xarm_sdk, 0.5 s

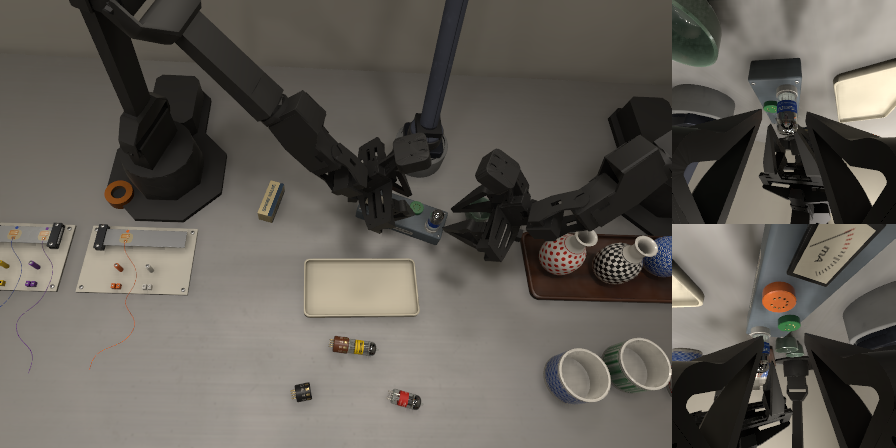R 142 -37 67, -6 72 -69, -100 -8 0, 37. L 176 31 80, -28 -62 -73, 89 -45 4, 40. Camera 513 -191 734, -44 4 -90, -1 100 5
right.set_servo_cartesian([142.2, -36.5, 67.1, 179.8, 46.1, -85.4])
right.set_gripper_position(481)
left.set_servo_cartesian([175.5, 31.1, 80.0, 177.2, 43.2, 61.5])
left.set_gripper_position(515)

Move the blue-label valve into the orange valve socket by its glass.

right.set_servo_cartesian([137.1, -18.7, 45.2, 180.3, 46.1, -84.2])
right.set_gripper_position(451)
left.set_servo_cartesian([170.4, 9.1, 64.5, 181.0, 45.6, 65.5])
